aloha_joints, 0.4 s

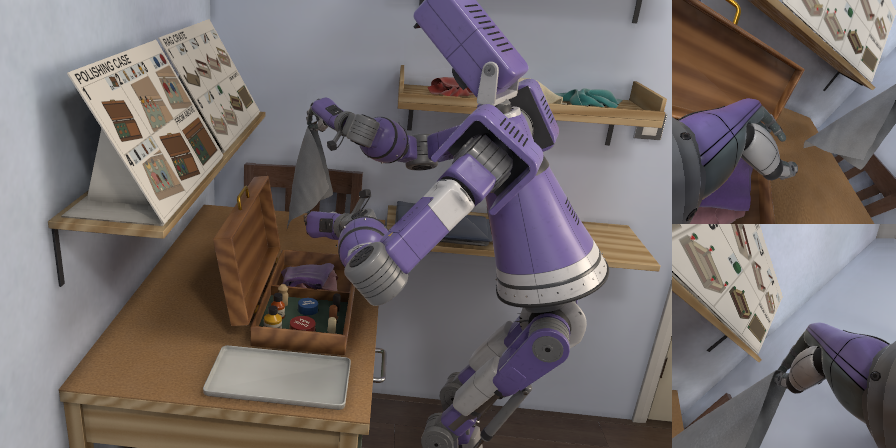R joints 79 25 -59 114 -30 -105 51, 591 -156 359, 62 -53 -58, 61 -14 78, 0, tips 16 39 124, 17 53 125, 7 45 63, -10 43 56. L joints 57 51 -71 126 -15 -44 146, 469 23 155, 34 -84 -43, -93 -37 0, 23, tips 15 -20 124, 15 -74 125, 6 -43 74, -10 -40 66. Torso joints 463. Base. Camera -147 1474 826, 34 -85 -39, -92 -39 5
[0.987, 0.882, -1.243, 2.193, -0.270, -0.776, 2.547, 0.24, 0.015, -0.020, 0.124, 0.015, -0.074, 0.125, 0.006, -0.043, 0.074, -0.010, -0.040, 0.066, 1.387, 0.443, -1.035, 1.995, -0.522, -1.826, 0.894, 0.00, 0.016, 0.039, 0.124, 0.017, 0.053, 0.125, 0.007, 0.045, 0.063, -0.010, 0.043, 0.056, 0.463, 0.000, 0.000, 0.000]

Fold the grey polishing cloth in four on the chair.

[0.987, 0.882, -1.243, 2.193, -0.270, -0.776, 2.547, 0.24, 0.015, -0.020, 0.124, 0.015, -0.074, 0.125, 0.006, -0.044, 0.074, -0.010, -0.040, 0.065, 1.387, 0.443, -1.035, 1.994, -0.522, -1.826, 0.894, 0.00, 0.016, 0.047, 0.121, 0.018, 0.045, 0.122, 0.007, 0.044, 0.063, -0.010, 0.043, 0.056, 0.463, 0.000, 0.000, 0.000]
